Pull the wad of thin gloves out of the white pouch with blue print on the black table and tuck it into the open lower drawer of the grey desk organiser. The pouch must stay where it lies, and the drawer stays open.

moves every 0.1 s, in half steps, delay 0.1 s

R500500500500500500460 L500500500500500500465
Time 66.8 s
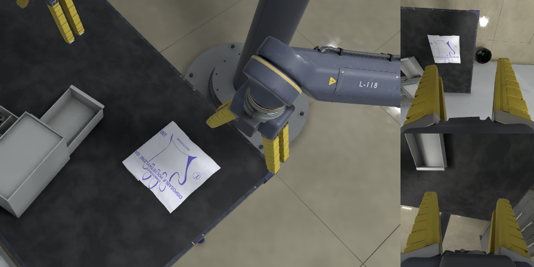C562 R447733435500600500421500561110e454670521 L548711357500600500579500439110e631668375

R513506492493502495460 L489516506497502504500
R533516481482506485460 L472540514493502507500
R549526473475510478500 L458562522489504508500
R553528470473512476500 L454566523488504510500
R556526468473512476460 L454564523488504512500
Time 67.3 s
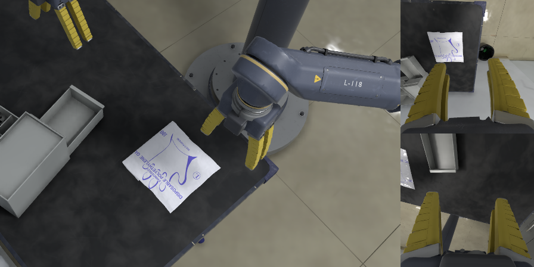C562 R455737430512598485426519565095e454677525 L541722361495600494578500437076e629677377

R556524468471510477460 L454562523488504512500
R553526470471510477460 L454566523486504510500e482562523
R553526470472512475471 L456564521486504510500e482562525
R554526468472512475500 L456564523488504512500
R553526470471512477500 L456564523488504512500
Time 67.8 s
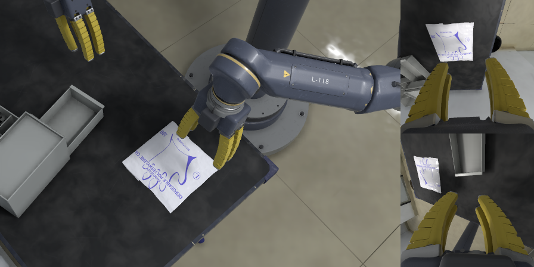C562 R469743422529587461440548563041e457691531 L530738366485598484575501434075e624691383

R553526470471510477500 L454564523488504512500
R553524470472510475500 L454564523486504510500
R553526470473510476500 L456564523486504512500
R553526470473512478500 L456564523488504512500
R556524468471512477500 L456564521488504512500
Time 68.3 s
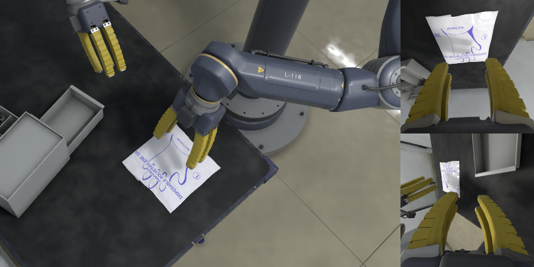C562 R484751413541566437460575552041e464707536 L517756373474593473573501431075e619704390

R553524470471512477500 L454564523488504510500
R553524470471512477500 L467548519491504509500
R553526470471512477500 L484524510
R542520478478508482500
R520510489489504490500
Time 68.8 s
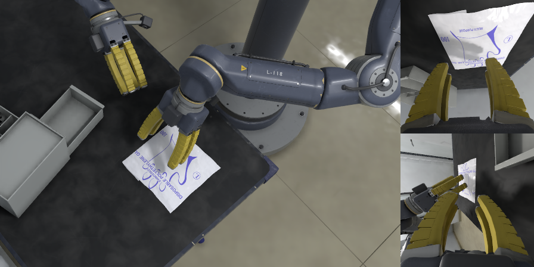C562 R496756407545544422478590538041e478725539 L511764376469590469571500430075e616711396

hold
hold
L500504498
R500500502 L500524500
L500546500
L500546502
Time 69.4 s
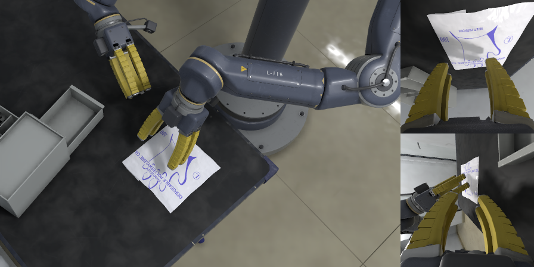C562 R496756406545542421479591537041e478726539 L511767376469590469571500430075e616713397

L500532498
L500514498
hold
hold
hold
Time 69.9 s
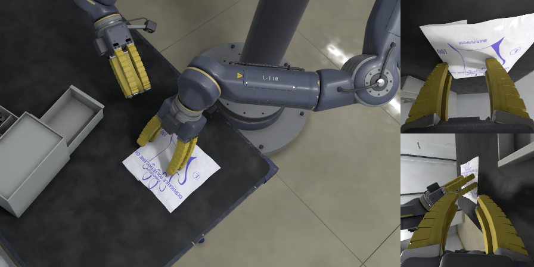C562 R496756407545542421479591537041e478726539 L511773375469590469571500430075e615714398

L500502500
L500504500500500500460
L500504500500500500460
L500502500500500500460
L500502502500500500490
L500502502500500500490
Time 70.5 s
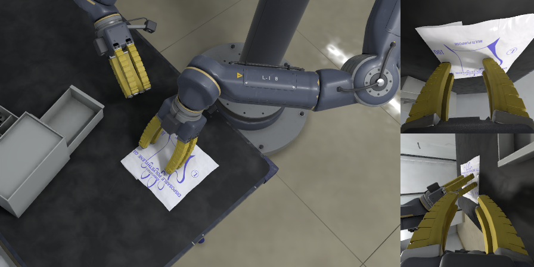C562 R496756406545542421479591537041e478726539 L511773375470590469571500430065e615714398

L500502502500500500490
L500502500502500502490
hold
L500504500500500500490
L500504502500500500490
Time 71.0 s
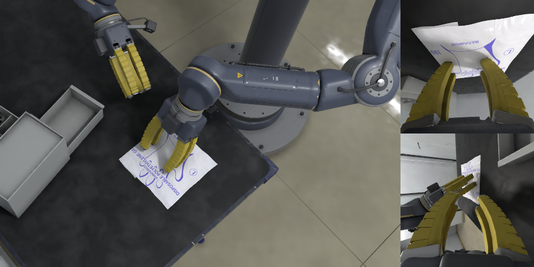C562 R496756406545542421479591537041e478726539 L511773375470590469571500430056e615714398

L500502502500500500490
L500502500502500500490
L500502500502500500490
L500502500500500502490
L500502500500500502490
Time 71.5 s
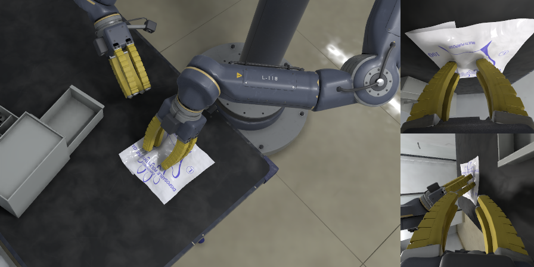C562 R496756407545542421479591537041e478726539 L511773375469590469571500430033e615714398

L500502502500500500490
L500502500502500500490
L500502500500500500490
L500502500500500500490
L500502502500500500492
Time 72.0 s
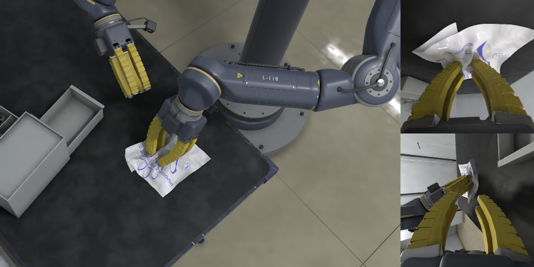C562 R496756407545542421479591537041e478726539 L511773376470590469571500430011e615714398

L500502500500500500493
hold
hold
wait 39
L500500500500500502510
hold
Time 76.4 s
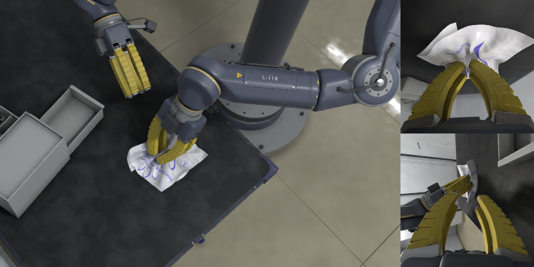C562 R496756407545542421479591537041e478726539 L511773376470590469571499430004e615714398

hold
hold
hold
hold
L500502500500500500492
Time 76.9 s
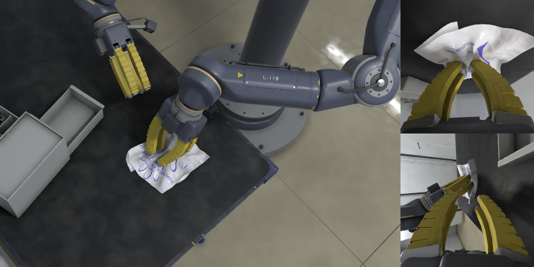C562 R496756407545542421479591537041e478726539 L511773376469590468571500430016e616714398

L500502500500500500492
L500502500500500500492
hold
hold
L498502500502500500495
hold
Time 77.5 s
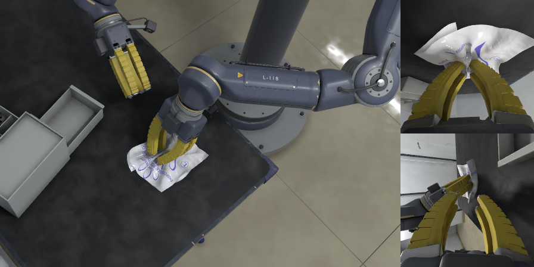C562 R496756406545542421479591537041e478726539 L511773376469590469571500430002e616714398

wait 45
L500500500500500500511
hold
hold
hold
hold
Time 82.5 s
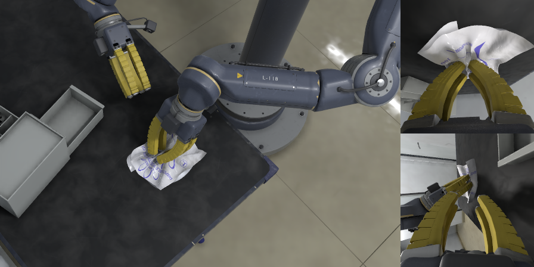C562 R496756407545542421479591537041e478726539 L511773376469590469571500430013e615714398

hold
L500502500500500500493
L500502500500500500493
L500502500500500500493
L500502500500500500494
hold
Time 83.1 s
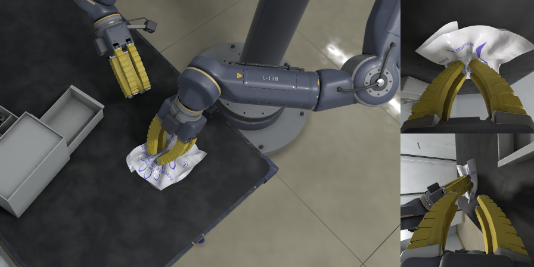C562 R496756406545542421479591537041e478726539 L511773375469590469571500430006e615714398

L500500500
hold
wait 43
L500492500503500505500
L498476502512500514500
L500462500519500519500
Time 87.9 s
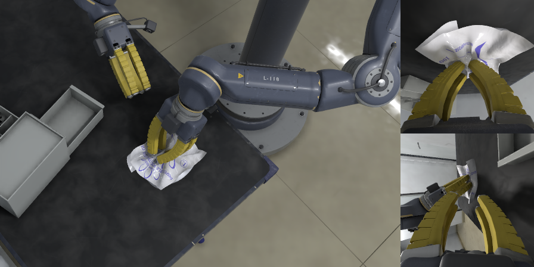C562 R496756406545542421479591537041e478726539 L511771376466590472571505430005e617714397

L500458500523500522495
L498456502523500522500
L498456502523500522500
L498456502521500524500
L498458500521500524500
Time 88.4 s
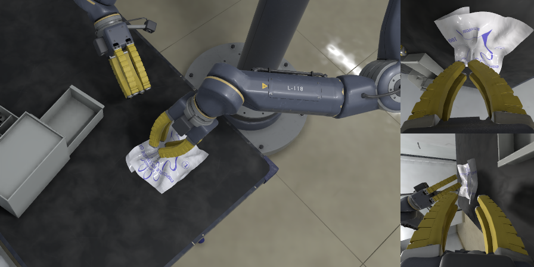C562 R496756407545542421479591537041e478726539 L511760376449585489568532434000e626712394

L500466500517500519500
hold
L500496502
hold
hold
L500512500491500491536
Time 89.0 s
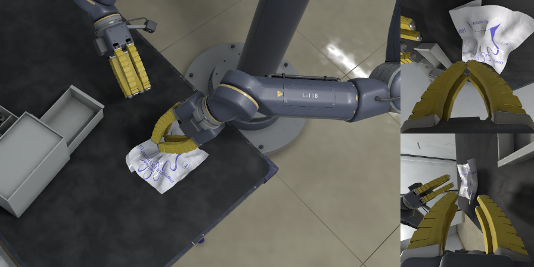C562 R496756406545542421479591537041e478726539 L511755376442581495565542437000e630712393

L500522498482500483500
L498528498479500478500
L498528498479500478500
L498526498477500478500
L500526498477500476500
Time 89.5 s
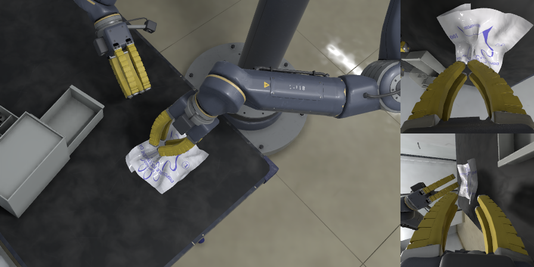C562 R496756406545542421479591537041e478726539 L511761376455588483569522432016e622712394

L501528496477500476500
L499528496479500478500
L500528500
L500530500495498495500
L502532500
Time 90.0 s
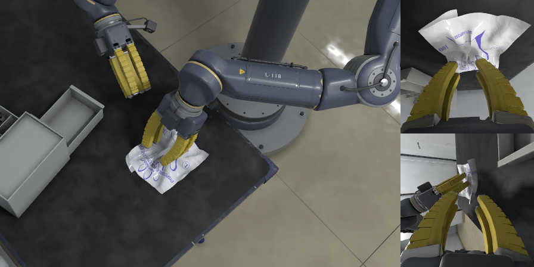C562 R496756406545542421479591537041e478726539 L511769375469590469571500430037e615713397

L500530500
L500518500
hold
hold
L500504500500500500490
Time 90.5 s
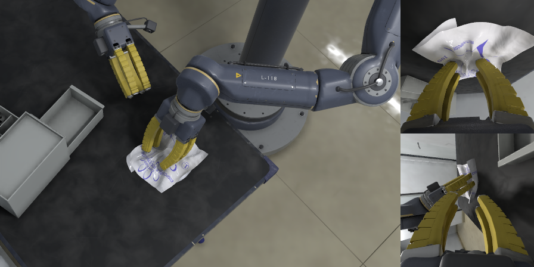C562 R496756406545542421479591537041e478726539 L511773375469590468572500430037e615714398

L500504500500500500490
L500502502502500500490
L500502502502500500490
L500502500500500500490
L500502500500500500490
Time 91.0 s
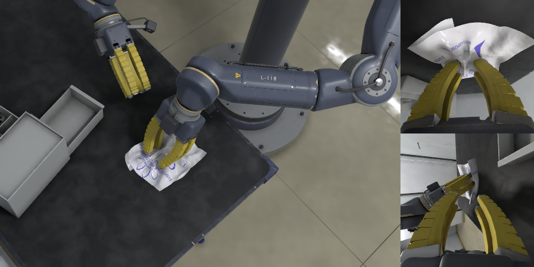C562 R496756407545542421479591537041e478726539 L511773375470590468572500430028e614714398

L500502500500500500490
L500502502502500500490
L500502502500500502490
L500502500500500502490
L500502500500500500491
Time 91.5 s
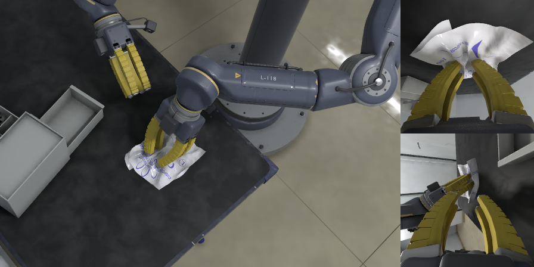C562 R496756407545542421479591537041e478726539 L511773375469590468572500430012e615714399

L500502500500500500494
L500502500500500500495
hold
hold
hold
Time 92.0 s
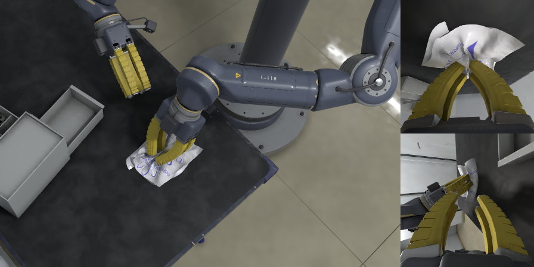C562 R496756407545542421479591537041e478726539 L511773375470590468572500430004e615714399

L500500500500500500490
hold
hold
hold
hold
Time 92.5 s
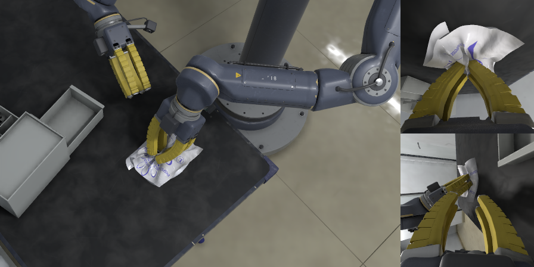C562 R496756407545542421479591537041e478726539 L511773375470590468572500430000e615714398

L500490500
L500480500502500502500
L500478498510500512500
L501480496519500519500
L503482494527500524500
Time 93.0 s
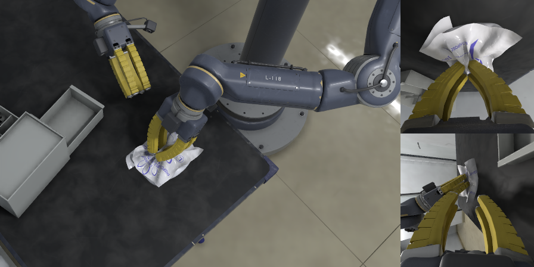C562 R496756406545542421479591537041e478726539 L511769375464590474571509431000e618713397

L502480498526502526500
L505480497526500528500
L502480498526500528500
L503482496526500526500
L503482496526500526500
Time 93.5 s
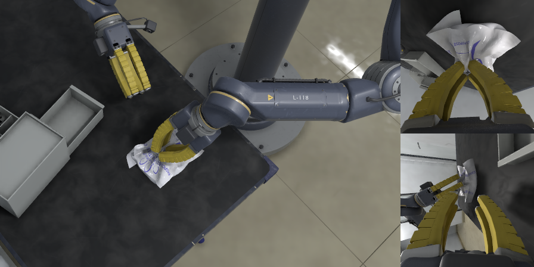C562 R496756407545542421479591537041e478726539 L511764374442581496564544437000e629715395

L505482497526500526500
L504482499526500526500
L503480496526500528500
L502482498524500526500
L502488498516500517500
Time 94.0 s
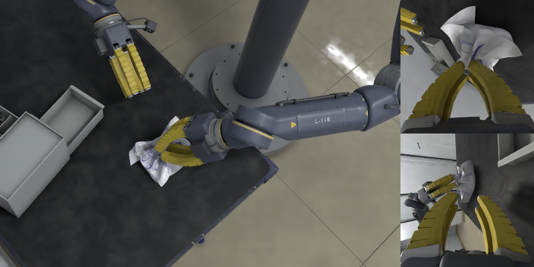C562 R496756406545542421479591537041e478726539 L512759374426566511553568449000e637717397

hold
hold
hold
L500500500
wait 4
L505494497510500512500
L509490493523500522500
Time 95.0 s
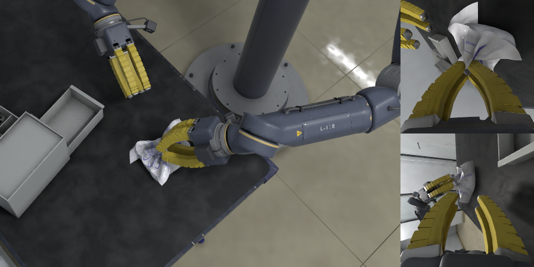C562 R496756407545542421479591537041e478726539 L512758374422561515549573452000e638718397

L514488488528500527500
L510486489528500529500
L510486489528500529500
L512486490528500529500
L512486488528500529500
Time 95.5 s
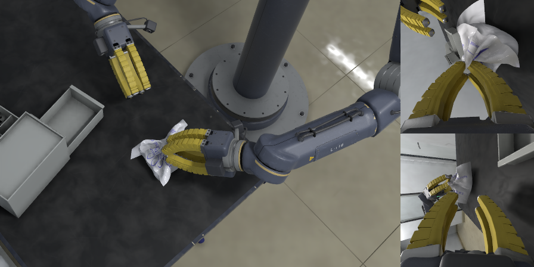C562 R496756406545542421479591537041e478726539 L516755371411536527529592473000e639725403

L512486490528500529500
L512486490528500529500
L512486490526498528500
L507492493515498519500
hold
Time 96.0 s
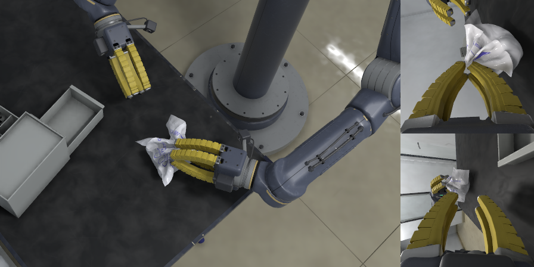C562 R496756406545542421479591537041e478726539 L519752368405508531506600494000e635731409

hold
hold
hold
hold
hold
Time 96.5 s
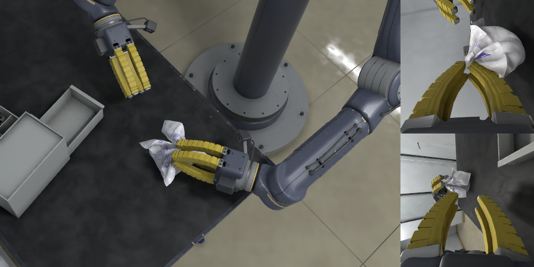C562 R496756406545542421479591537041e478726539 L518752368405508531506600494000e635731409

hold
hold
hold
hold
hold
